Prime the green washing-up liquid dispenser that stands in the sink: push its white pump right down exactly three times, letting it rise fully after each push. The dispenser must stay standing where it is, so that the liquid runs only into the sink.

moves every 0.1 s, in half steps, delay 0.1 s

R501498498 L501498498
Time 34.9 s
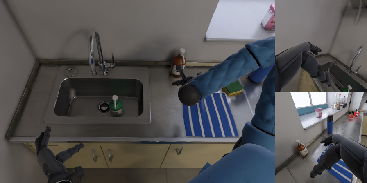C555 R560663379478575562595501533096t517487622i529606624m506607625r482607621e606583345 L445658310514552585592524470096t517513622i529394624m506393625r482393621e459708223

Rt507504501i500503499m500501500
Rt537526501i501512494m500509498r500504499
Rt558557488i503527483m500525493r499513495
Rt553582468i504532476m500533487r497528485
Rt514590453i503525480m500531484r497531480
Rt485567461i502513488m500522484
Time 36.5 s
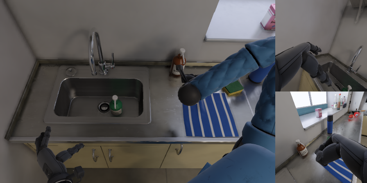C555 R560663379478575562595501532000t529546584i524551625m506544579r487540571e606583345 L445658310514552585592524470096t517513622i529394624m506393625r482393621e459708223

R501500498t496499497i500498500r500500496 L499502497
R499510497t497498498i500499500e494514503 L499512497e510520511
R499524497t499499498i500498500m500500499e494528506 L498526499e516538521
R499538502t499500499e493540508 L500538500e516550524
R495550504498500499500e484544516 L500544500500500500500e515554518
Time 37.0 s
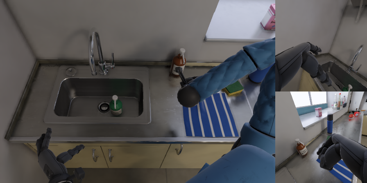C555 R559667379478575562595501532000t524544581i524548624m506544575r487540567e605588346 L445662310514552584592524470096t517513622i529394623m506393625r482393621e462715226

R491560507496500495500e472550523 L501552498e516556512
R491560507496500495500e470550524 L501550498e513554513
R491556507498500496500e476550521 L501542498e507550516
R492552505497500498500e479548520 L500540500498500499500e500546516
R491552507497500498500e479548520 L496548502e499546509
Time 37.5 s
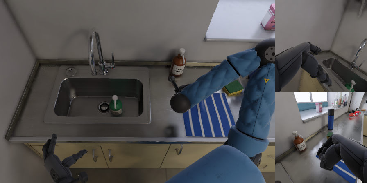C555 R557684381481578560595499532000t523544581i523547624m506544575r487540567e599602352 L445676310514552584592524470096t517513622i529394623m506393625r482393621e465730229

R493552508498500496500e476548521 L492554505498500496500e500548504
R494550506498500496500e479546520 L491554507498500496500e496546507
R491552507496500495500e479548520 L490556508498500496500e495548504
R491556507496500495500e475552522 L491562507496500495500e496550502
R491554507496500495500e477552523 L490564508496500495500e496550502
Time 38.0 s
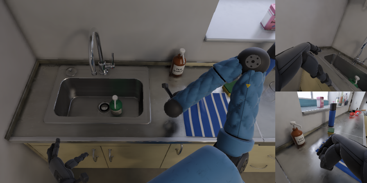C555 R555700384484580557595496532000t523544581i523547624m506544575r487540567e593615357 L443692313516554583593520469096t517513622i529394623m506393625r482393621e464743230

R491552507497500498500e479550520 L491560507495500497500e497548505
R491554507497500498500e476548521 L491560507495500497500e497548505
R494548506496500495500e480548518 L491552507498500496500e493546508
R495532504e490540513 L494538503498500496500e486538515
R498514499e496522507 L498516499e490520513
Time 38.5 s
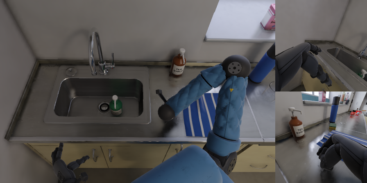C555 R553715386487583554594494533000t523544581i523547624m506544575r487540567e589628362 L440709315518557581594515469096t517513622i529394623m506393625r482393621e463756233

L501500498
hold
hold
R500500500
hold
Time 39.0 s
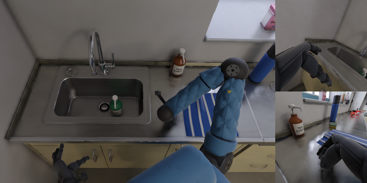C555 R552716386486583554594494533000t523544581i523547624m506544575r487540567e590628362 L440710315518557580594515469096t517513622i529394623m506393625r482393621e462756233

R488496500500492500500e498508508
R471492502503482499500e497518517
R451486501504476500500e494528526
R431478499504470500500e481526524
R418472498504468500500e470522519
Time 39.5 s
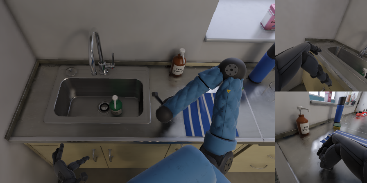C555 R544714386479582553589493545000t523544581i523547624m506544575r487540567e588632366 L440710315518557580594515469096t517513622i529394623m506393625r482393621e462756233

R411470496504468500500e462514513
R409470497504470500500e458514512
R406470498506468501500e459512511
R407474501506468501500e461516512
R406476502504468500500e462518513
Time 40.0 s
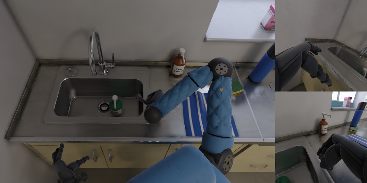C555 R518706386464580548572490569000t523544581i523547624m506544575r487540567e578636369 L440710315518557580594515469096t517513622i529394623m506393625r482393621e462756233

R405482507504468500500e462528517
R405490511506468501500e463538523
R411504517506468501500e468550527
R420516522504468500500e477554528
R439526524503468502500e491558527
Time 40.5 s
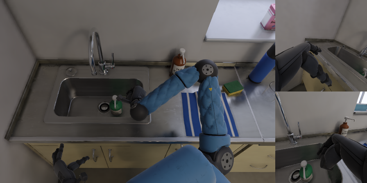C555 R490705390451579538546486588000t523544581i523547624m506544575r487540567e569646374 L440710315518557580594515469096t517513622i529394623m506393625r482393621e462756233

R460532525505468503500e513558529
R479528520505474503500e520542521
R490520513503482502500e518524513
R497510505502490501500
hold
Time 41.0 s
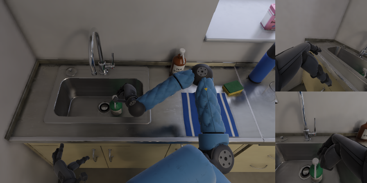C555 R483712394444577530527484595000t523544581i523547624m506544575r487540567e573655379 L440710315518557580594515469096t517513622i529394623m506393625r482393621e462756233

R501498498500498500500
R501498498
hold
R492510509
R479530520502500501500
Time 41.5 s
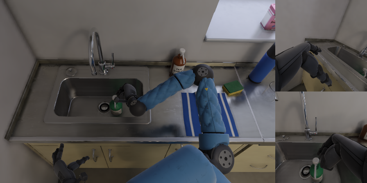C555 R482713395443577529527484595000t523544581i523547624m506544575r487540567e572655379 L440710315518557580594515469096t517513622i529394623m506393625r482393621e462756233

R478546522
R486552515
R494544506e480532507
R498536499
R502530497
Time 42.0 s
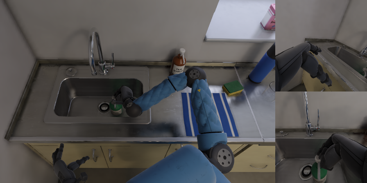C555 R479725399443577529527483595000t523544581i523547624m506544575r487540567e567662380 L440710315518557580594514469096t517513622i529394623m506393625r482393621e462756233

R504530493
R507534492
R507534492i500500501
R507532492
R508532495i500498499
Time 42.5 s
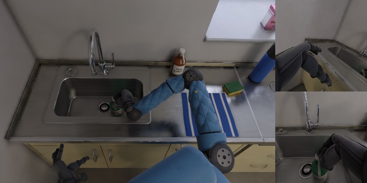C555 R479729398441574531527482595000t523544581i524550625m506544575r487540567e565664381 L440710315518557580594515469096t517513622i529394623m506393625r482393621e462756233

Ri500496499
hold
hold
Ri500495498
Ri499494498
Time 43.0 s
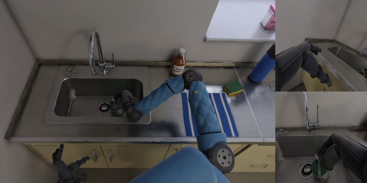C555 R479729398441574531527482594000t523544581i524550625m506544575r487540567e565664381 L440710315518557580594515469096t517513622i529394623m506393625r482393621e462756233

R507518500
R503498502
R502478504i499493497e505492499
R502462501
R503470499
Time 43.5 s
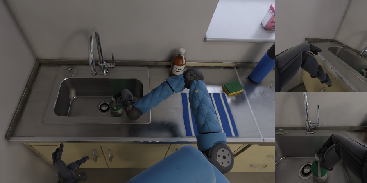C555 R479725399443577530527483595000t523544581i523544622m506544575r487540567e567662380 L440710315518557580594514469096t517513622i529394623m506393625r482393621e462757234

R501480498i500497499
R501504498i500501501
R501522498
R502530497i500502501
R504530493
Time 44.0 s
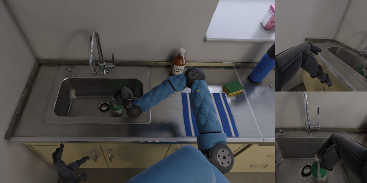C555 R479727399443577529527483595000t523544581i523546623m506544575r487540567e566662380 L440710315518557580594515469096t517513622i529394623m506393625r482393621e462757234

R505532491
R507534492
R506530494
R506530497
R504516500i500496499
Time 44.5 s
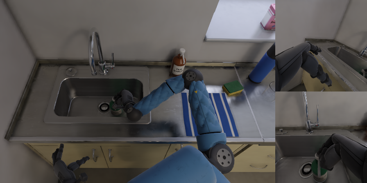C555 R479729398441575531527482595000t523544581i524550625m506544575r487540567e565664381 L440710315518557580594515469096t517513622i529394623m506393625r482393621e462756233

R502498504e500504500
R501480505i500495498
R501464503
R500468500
Ri500499500
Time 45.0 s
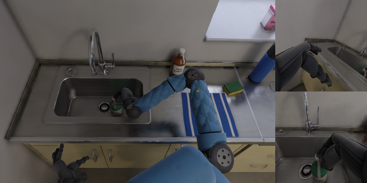C555 R479724399443577529527483595000t523543581i523546623m506544575r487540567e567661380 L440710315518557580594514469096t517513622i529394623m506393625r482393621e462756233

R501504498i500501500
R501522498
R502530497
R504532493i500501501
R505532491
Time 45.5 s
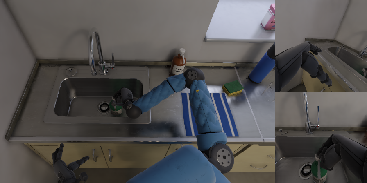C555 R479728399443576530527483595000t523544581i523547623m506544575r487540567e566663381 L440710315518557580594515469096t517513622i529394623m506393625r482393621e462756233

R507534492i500501501
R508532495i500499500
Ri500498499
R508530498i500497499
Ri500496499
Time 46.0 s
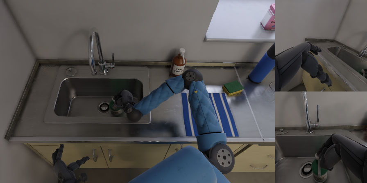C555 R479729398441574531527482595000t523544581i524549625m506544575r487540567e565664381 L440710315518557580594515469096t517513622i529394623m506393625r482393621e462756233

Ri500497499
Ri500496498
hold
R506516501
R504498505i500496499e506500501
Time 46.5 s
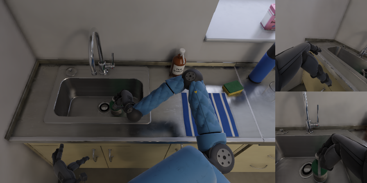C555 R479729398441575531527482595000t523544581i524548624m506544575r487540567e565664381 L440710315518557580594514469096t517513622i529394623m506393625r482393621e462756233

R501476505e505494499
R502458501
R505444496500500500500
R506432490502500504500i500501500
R512422479503500506500
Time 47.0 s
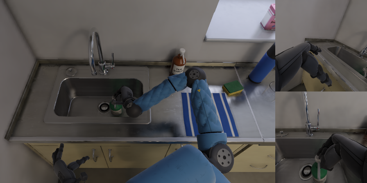C555 R479720398442576530527483595000t523544581i523546623m506544575r487540567e569658380 L440710315518557580594515469096t517513622i529394623m506393625r482393621e462756233

R519412472503500506500e532472493
R523414465505500508500i500501501e530474492
R524426463506500510500
R521444468506500510500
R515464479503500506500
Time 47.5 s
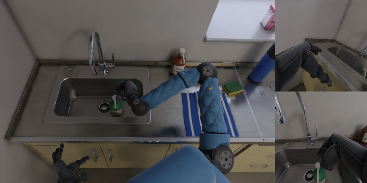C555 R484698390436570533528481594000t523544581i523547624m506544575r487540567e578650377 L440710315518557580594515469096t517513622i529394623m506393625r482393621e462756233

R507480488i500499500
hold
hold
Ri500499500
hold
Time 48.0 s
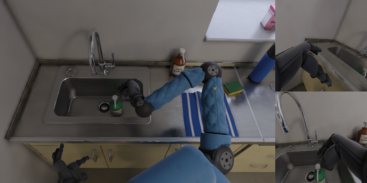C555 R486695388435568533528481594000t523544581i524547624m506544575r487540567e579649377 L440710315518557580594515469096t517513622i529394623m506393625r482393621e462756233

hold
R500496496
hold
hold
hold
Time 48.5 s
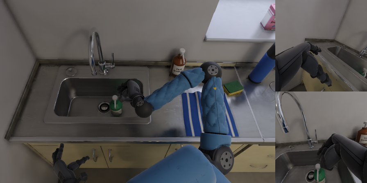C555 R486695388435568533528481594000t523544581i523547624m506544575r487540567e579649376 L440710315518557580594515469096t517513622i529394623m506393625r482393621e462756233

hold
hold
hold
hold
hold
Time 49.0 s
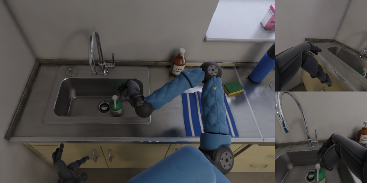C555 R486695388435568533528481594000t523544581i523547624m506544575r487540567e579649376 L440710315518557580594515469096t517513622i529394623m506393625r482393621e462756233

hold
hold
hold
hold
hold
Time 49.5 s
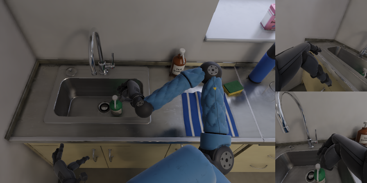C555 R486695388435568533528481594000t523544581i523547624m506544575r487540567e579649376 L440710315518557580594515469096t517513622i529394623m506393625r482393621e462756233

hold
hold
hold
hold
hold
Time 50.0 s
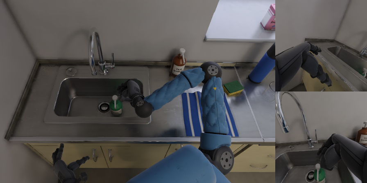C555 R486695388435568533528481594000t523544581i523547624m506544575r487540567e579649376 L440710315518557580594515469096t517513622i529394623m506393625r482393621e462756233

done
